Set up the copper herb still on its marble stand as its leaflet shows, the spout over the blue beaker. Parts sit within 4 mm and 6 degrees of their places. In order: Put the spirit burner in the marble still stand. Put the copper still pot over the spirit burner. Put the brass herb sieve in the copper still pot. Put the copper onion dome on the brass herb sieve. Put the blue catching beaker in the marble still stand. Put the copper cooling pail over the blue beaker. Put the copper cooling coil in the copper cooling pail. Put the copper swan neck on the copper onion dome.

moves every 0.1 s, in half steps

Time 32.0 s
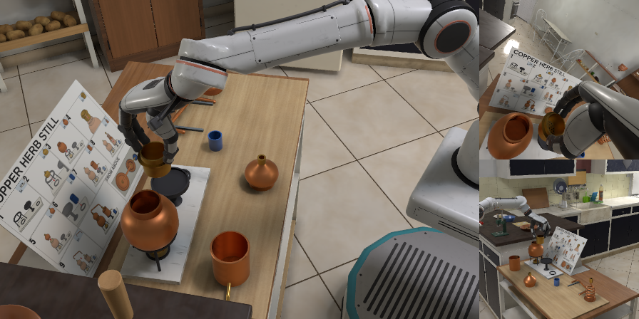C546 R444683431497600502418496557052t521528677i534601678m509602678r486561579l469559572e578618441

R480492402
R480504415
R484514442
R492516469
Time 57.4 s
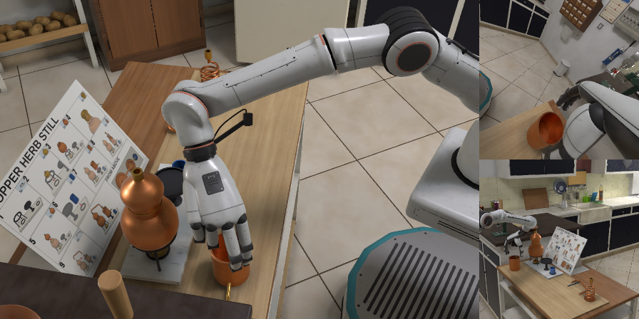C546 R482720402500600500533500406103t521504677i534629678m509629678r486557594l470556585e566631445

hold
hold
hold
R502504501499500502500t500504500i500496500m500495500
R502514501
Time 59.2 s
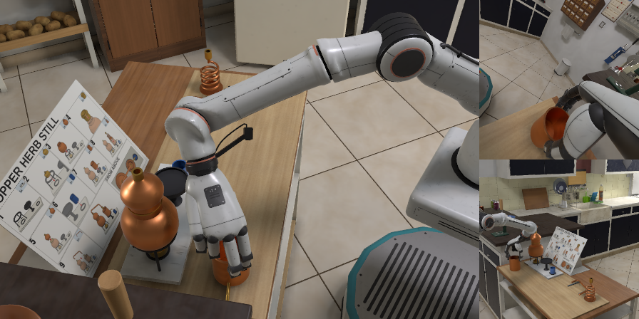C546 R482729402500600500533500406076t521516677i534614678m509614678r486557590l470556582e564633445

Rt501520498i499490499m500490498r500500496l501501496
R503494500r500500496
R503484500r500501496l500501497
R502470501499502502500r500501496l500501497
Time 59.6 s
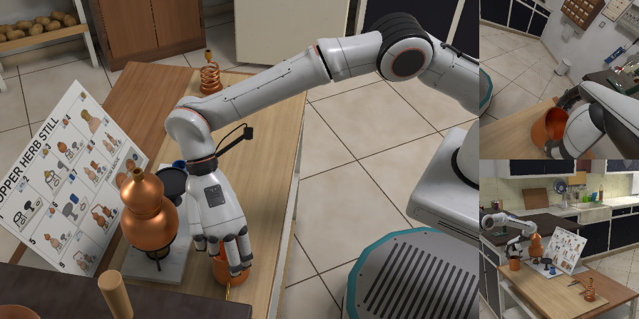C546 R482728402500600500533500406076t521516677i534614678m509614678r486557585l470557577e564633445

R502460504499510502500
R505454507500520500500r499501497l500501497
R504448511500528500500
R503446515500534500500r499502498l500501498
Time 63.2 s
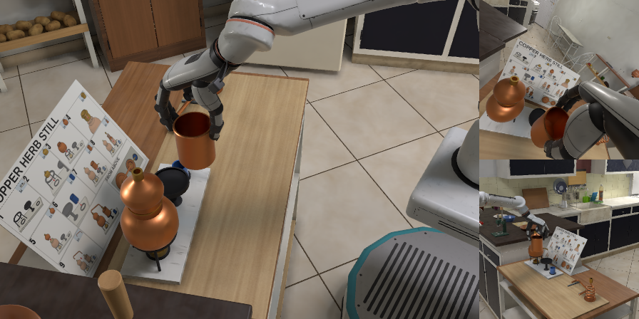C546 R463681448500600498412501547076t521516677i534614678m509614678r486561579l469559573e597603450

R472516515504536498500
R470520514504536498500
R470522511503536500500
R471526510503536500500
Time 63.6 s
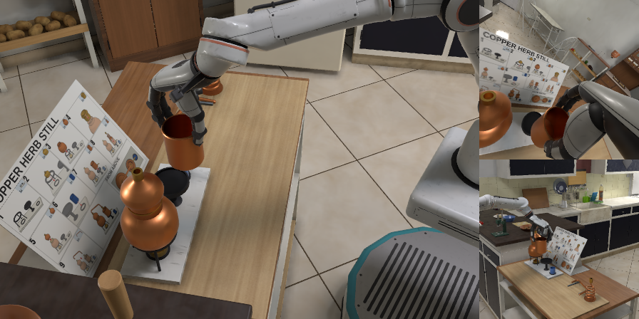C546 R456686451500600499428501569076t521516677i534614678m509614678r486561579l469559573e586610447

R471530507503536500500
R471534504503536500500
R475536502501536498500
R475538502500538500500
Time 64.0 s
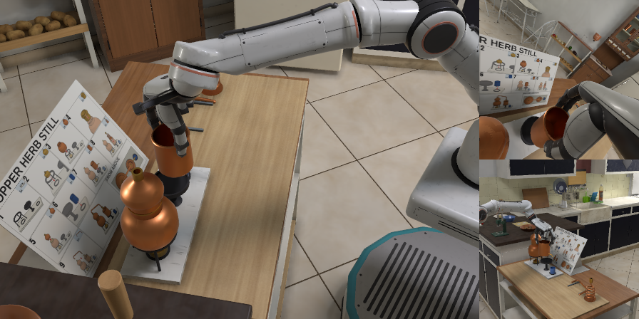C546 R450693452500600499450501587076t521516677i534614678m509614678r486561579l469559573e573623443

R480540502500534500500
R484540500501530498500
R493532499503520500500
R500524500502510501500
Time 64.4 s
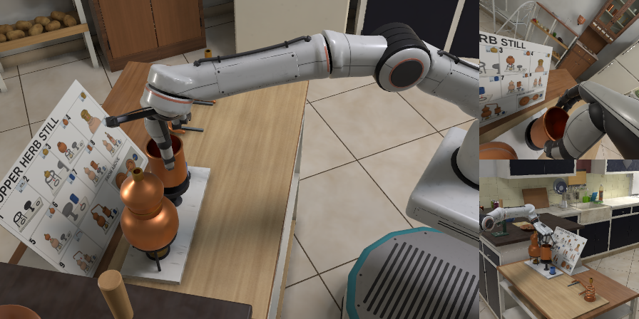C546 R446702453500600500471500596076t521516677i534614678m509614678r486561579l469559573e563637441

R504510501500504500500
hold
hold
hold
R503496500
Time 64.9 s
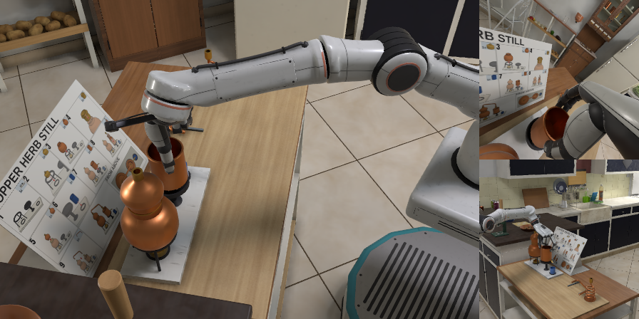C546 R446704453501600500472500596076t521516677i534614678m509614678r486561579l469559573e562638440

R501500498500500503500
R500504497500502503500
R500504497
R501506498
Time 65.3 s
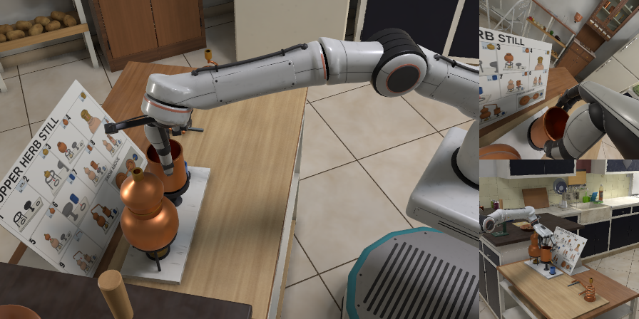C546 R445705452499600500473500596076t521516677i534614678m509614678r486561579l469559573e561639440

R503506500
R504506501
R504504501
R504502501t500520498m500490499
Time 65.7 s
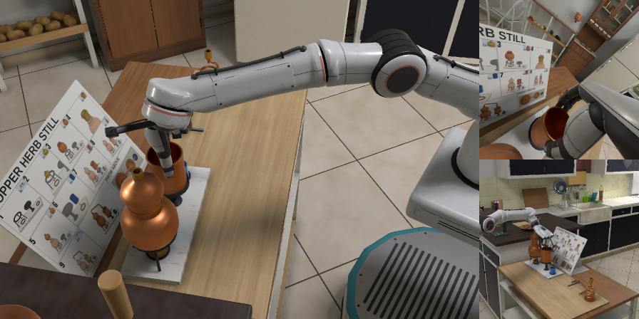C546 R445707452499600500473500596076t521516677i534614678m509614678r486561579l469559573e561639440

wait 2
Rt500515499i500492500m500492499
Rt500505500i500497500m500497500
R503496500t500499500i500501500m500501500
R503494500t500499500m500501500
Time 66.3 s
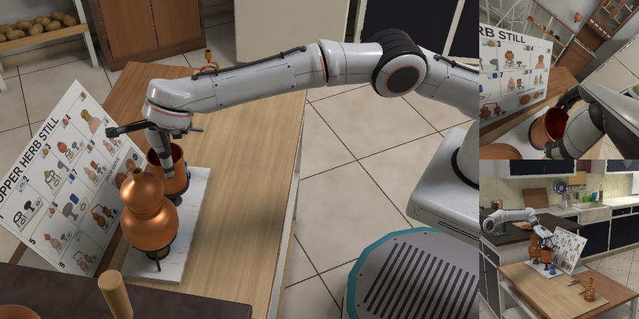C546 R445707452499600500473500596079t521514677i534615678m509615678r486561579l469559573e561639440

R503490500t500499500i500502500m500502500
R504484501t500498500i500502500m500502500
R504472501t501495500i500507500m500507500r500499502l500499502
R502462501t501493500i500508500m500508500r500496504l500498505
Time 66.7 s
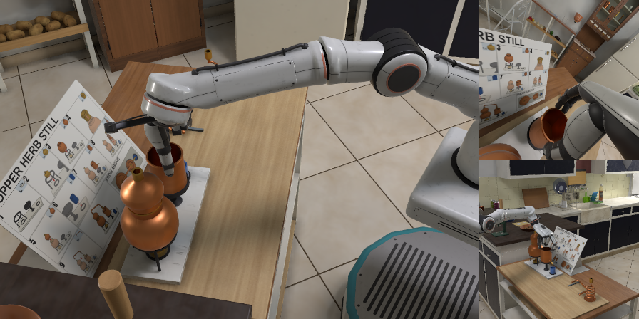C546 R445703452499600500473500596087t521511677i534620678m509620678r486560581l469558574e562638440

R502464501t500496500r500497508l500498504
R504476501t500499500r500499506l501498508
R504488501r500500504
Rr500500503l501499506
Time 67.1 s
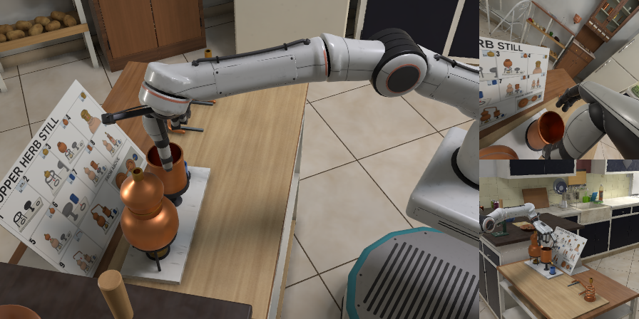C546 R445699452499600500473500596094t521508677i534624678m509624678r486558588l469556581e562639440

Rr500500503
Rr500500503
R504496501t500503500i500497500m500497500r500500504
R505490509t500508500i500492500m500492500
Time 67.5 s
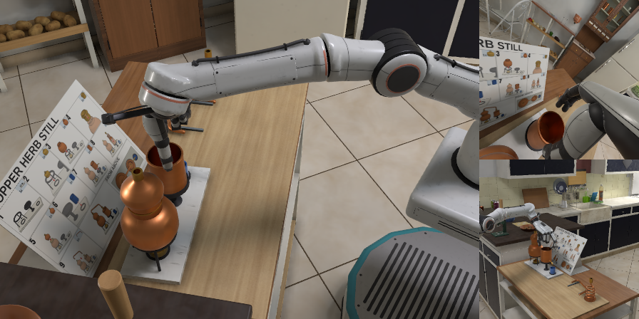C546 R445699452499600500473500596091t521510677i534622678m509622678r486557593l470555584e562639440

R508482525t500512500i500488500m500488500
R513480553t500511500i500488500m500488500
R520482579t500510500i500488500m500487500
R523484600t500509500i500488500m500487500
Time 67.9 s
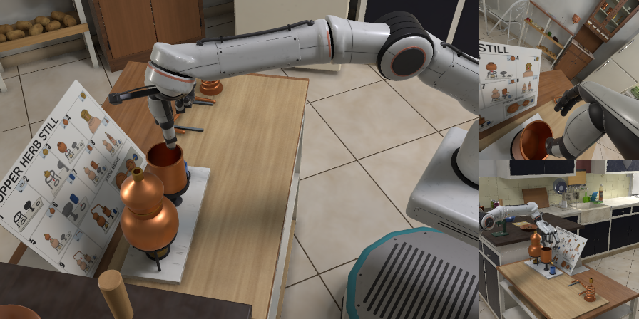C546 R447696463500600500473500596065t522522677i534609678m509608678r486557593l470555584e564633445

R525488607t500509500i500490500m500494500
R525494607502496501500t500510500m500494500
R522498607502492501500t500501499m500497499
R521500606502490501500t500506498i499495499m500493498r500500498l501500498
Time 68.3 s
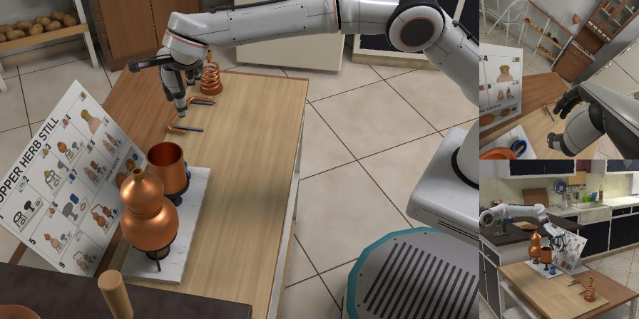C546 R452695489499600500469500595045t522532676i534599678m509598678r486557593l470555584e570624455

R522502607502486501500t500502500i500499500m500499500r500500501l501500500
R522504607502484501500t500505500i499498500m500498500r500500499
R521506606502484501500t500498501i500502500m500502501r500500501l500500501
R519508608500482500500t500500501
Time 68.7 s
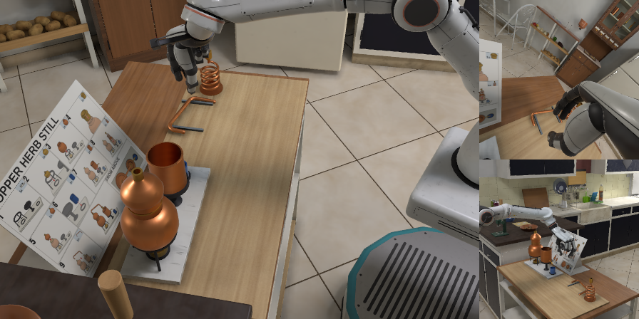C546 R456697512500600500458500591041t522534676i533597678m509597678r486557593l470555584e575620464

R521510609502480501500
R521512609500482503500t500501500m500501500
R519514608500482503500
R519516608502482501500
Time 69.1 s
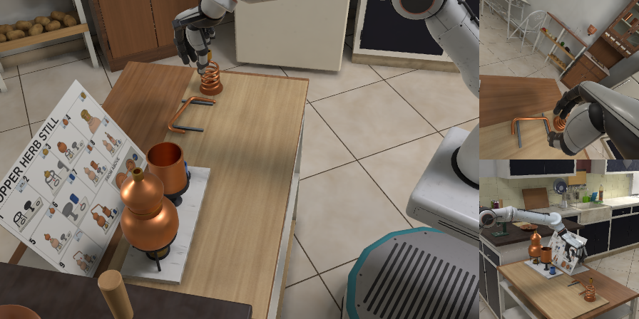C546 R460700535500600500445500583041t522535677i533598678m509598678r486557593l470555584e578620474

R521518606502482501500
R521520606500482503500
R519520605500484503500
R517522601502486501500
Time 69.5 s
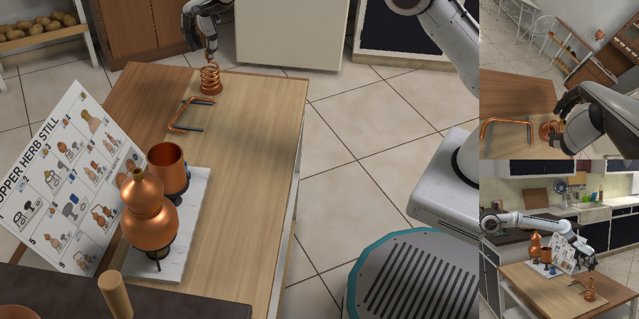C546 R464705558501600500434501576042t522535677i533598678m509598678r486557593l470555584e579624486

R516520589502490501500
R511516562502494504500
R507514535
R503508513502500501500
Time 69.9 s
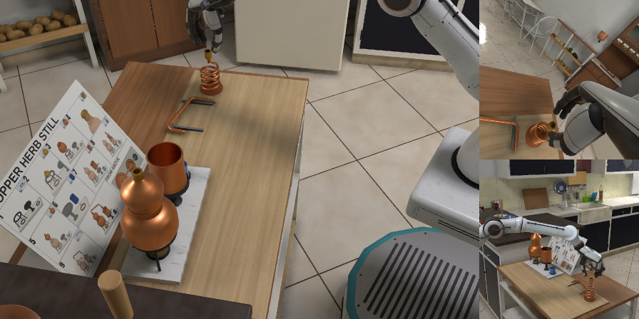C546 R465709570500600500431500573042t522535677i533598678m509598678r486557593l470555584e578630493

hold
R501498498
hold
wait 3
R500498497
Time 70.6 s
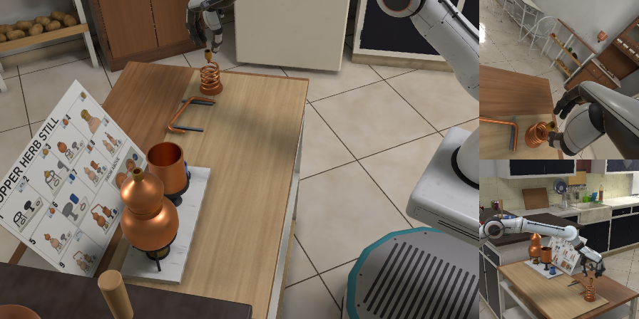C546 R465709570500600500432500573042t522535677i534598678m509598678r486557593l470555584e578630493

hold
hold
hold
R503504500t500505500i500496500m500495500
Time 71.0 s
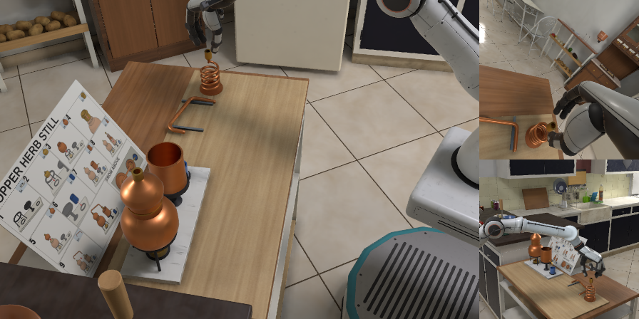C546 R465709570500600500432500573041t522535677i534598678m509598678r486557593l470555584e578630493

R504512501
R504526501m500495500
R503532503t499504500i500496500m500495500
R502528501t499504500m500495500
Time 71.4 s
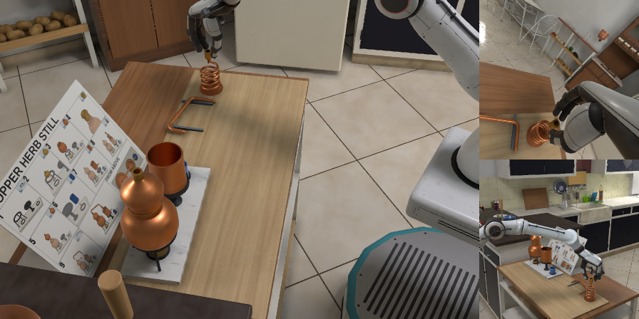C546 R465715570500600500432500573029t521541677i534593678m509591678r486557593l470555584e577631494

R503518500t500504500i500496500m500495500
Rt500504500i500496500m500495500
Rt500504500i500496500m500495500
Rt500504500i500496500m500495500
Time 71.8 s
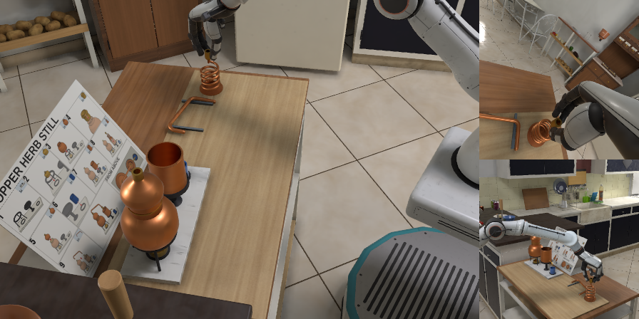C546 R465717570500600500432500573018t521546677i534588678m509585678r486557593l470555584e577631494

Rt500504500i500496500m500495500
Rt500504500i500496500m500495500
Rt500499500i500496500m500500499
Ri500496500
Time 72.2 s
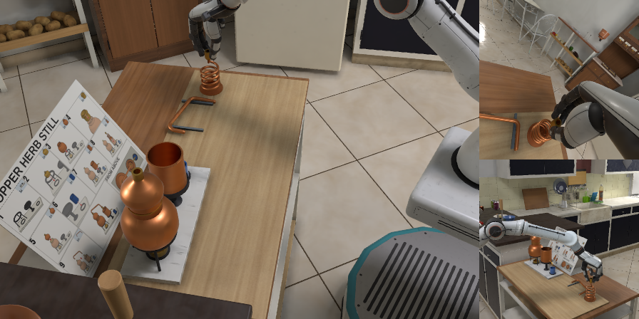C546 R465717570500600500432500573014t521547677i534583678m509582678r486557593l470555584e577631494

Ri500498500m500501499
Rt500507499m500496500r500500499
Rt501510498i499499499m500495499r500500496l501500496
Rt500507498
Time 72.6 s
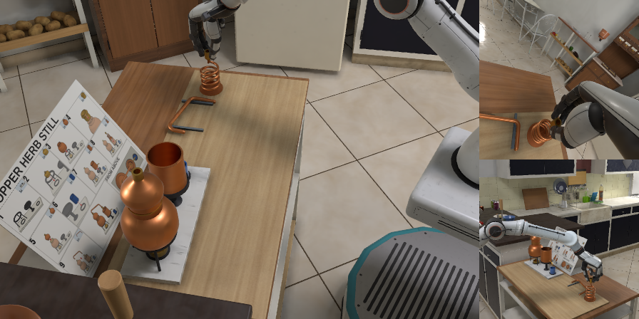C546 R465717570500600500432500573012t522549677i534583678m509581678r486557591l470556582e577631494

R503486500t500507498i499497499r500500496l501501496
R501472496t500508498i499496499m500495498r500500496l501501496
R498456480t500509498r500500496
R494448458t500510497i499495498m499494497r499501496l500501497
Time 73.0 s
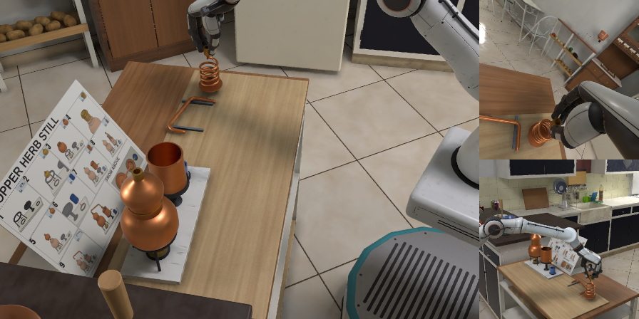C546 R465711567500600500432499573011t522549677i533583678m509581678r487557586l470557578e578630493

R490442434500498500500t501512496r499501496l500501497
R487440419500494500500i499494498m499493497r499501496l500501497
R487442410498492499500r500501496l500501497
R487444410498492499500t500511497
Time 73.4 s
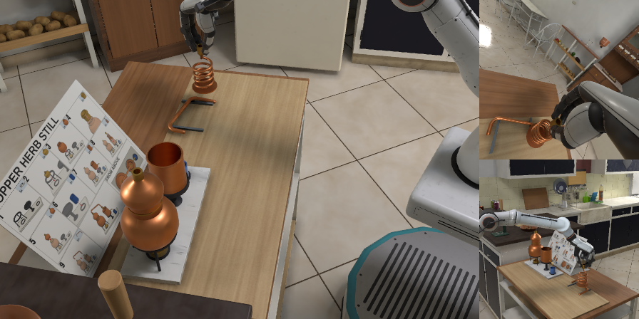C546 R462700552499600500429499571010t522550676i533583678m508581678r486558582l469558574e581622484

R485442409498490499500r500502498l500501498
R485446409498490499500
R482448409498490499500
R485448409498490499500r499502499
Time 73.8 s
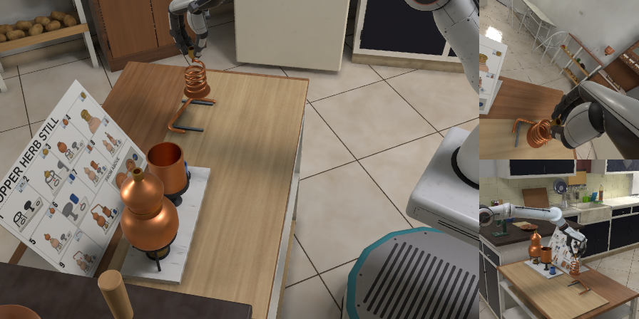C546 R458688530500600500424499565010t522549676i533582678m508580678r486560580l469559572e583616476

R485448409500490500500
R486450407500490500500
R485452409498488499500
R485452406497488500500
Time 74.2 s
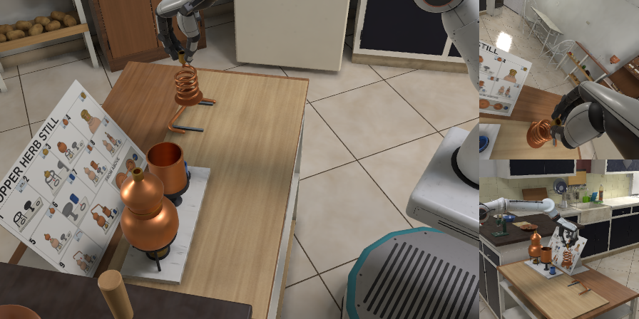C546 R454677510500600501419499559010t521549676i533582678m508580678r485561579l469559572e585613469

R485456406497490500500
R486458405498490499500
R486460405498490499500
R487462403499490502500
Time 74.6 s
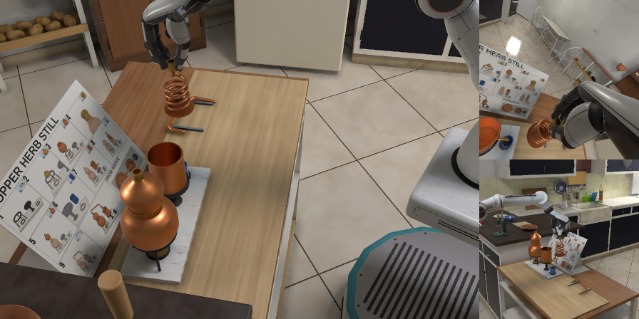C546 R450669489500600501415499553010t521549676i533582678m508580678r485561579l469559572e584612462

R487466403499490502500
R487470400498492499500
R487476400498492499500
R488484399500492500500
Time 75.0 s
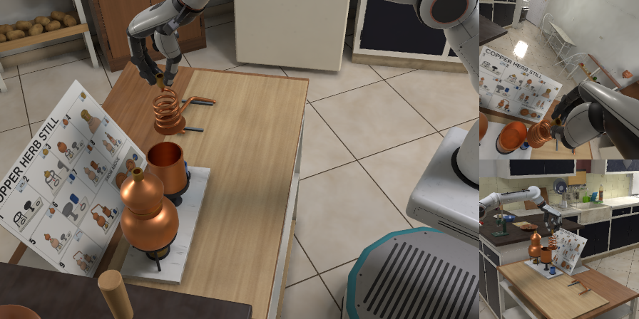C546 R447664467500600501412499547010t521549676i533582678m508580678r485561579l469559572e582613456

R492494404499494502500
R494508420
R497518451
R500520479
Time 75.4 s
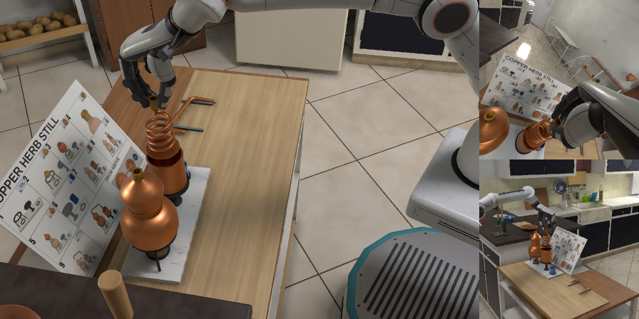C546 R445666452499600501411499546010t521549676i533582678m508580678r485561579l469559572e580615450

R503512497
hold
Rt499511497i499495498
hold
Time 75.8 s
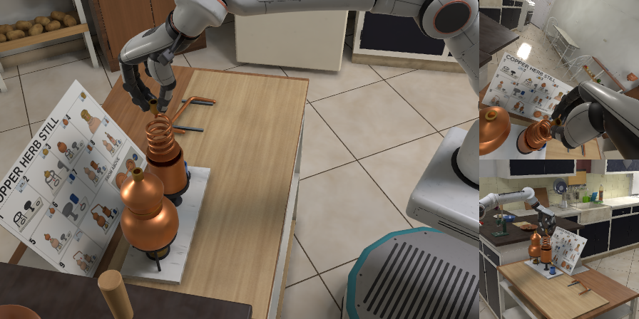C546 R445668452499600500411499546010t521549676i533582678m508580678r485561579l469559572e581614450

hold
hold
R504496501
R506496502
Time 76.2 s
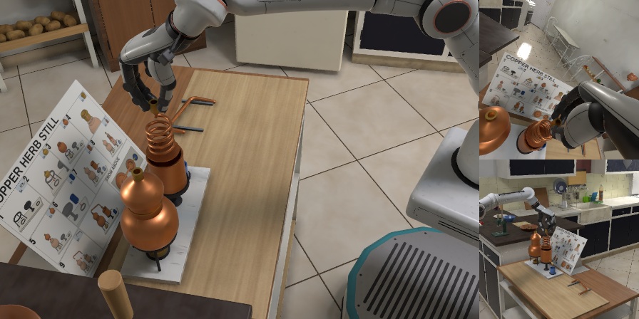C546 R445668452499600500411499546010t521549676i533582677m508580678r485561579l469559572e581614450

hold
hold
hold
R503498500501502498500
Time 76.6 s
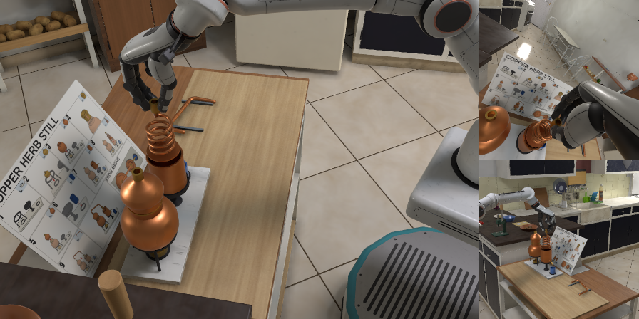C546 R446668452499600500411499546010t521549676i533582677m508580678r485561579l469559572e581614450

R503500500503506500500
R503504497503510500500
R503504497502512501500
R504506498502510501500
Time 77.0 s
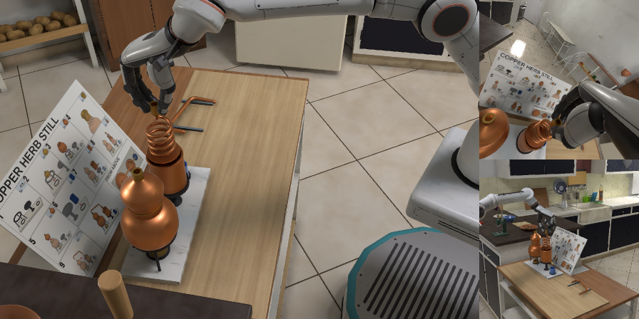C546 R445669452499600501415499552010t521549676i533582677m508580678r485561579l469559572e580615448

R506508500
R503508500501502498500
R503506500
R504506501
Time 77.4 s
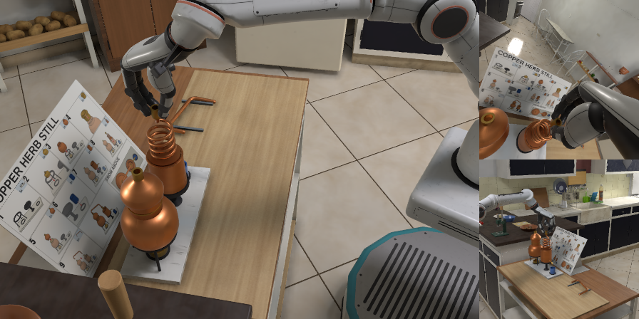C546 R446671452500600502416499554010t521549676i533582677m508580678r485561579l469559572e579616448

R504504501
hold
hold
hold
R504510501
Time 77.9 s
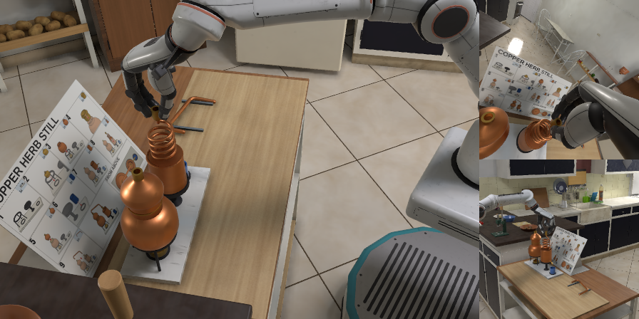C546 R446672452500600502416499554010t521549676i533582677m508580678r485561579l469559572e579616448

R504524501
R502542501499500502500
R503556500
R504564501
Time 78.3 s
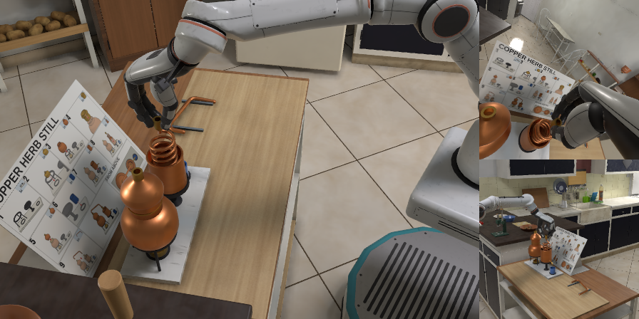C546 R446681452500600502416499553010t521549676i533582677m508580678r485561579l469559572e580615448

R504560501i500496499m500493497
R504546501
R503534500
R503520500
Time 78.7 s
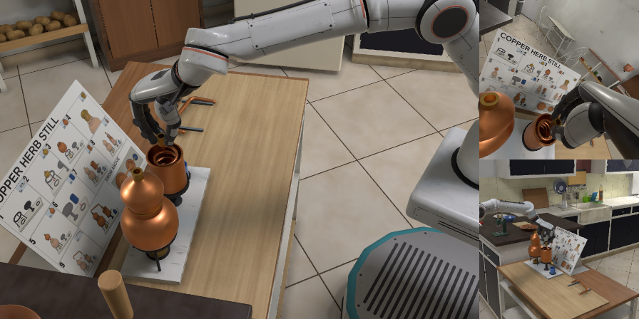C546 R446693452500600502416499553010t521549676i534582678m509580678r485561579l469559572e579616448

R503512500
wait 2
Rt500509497i499497499m500494497
Rt500503499i500499500m500498499
R503496503t500499500i500501500m500501500
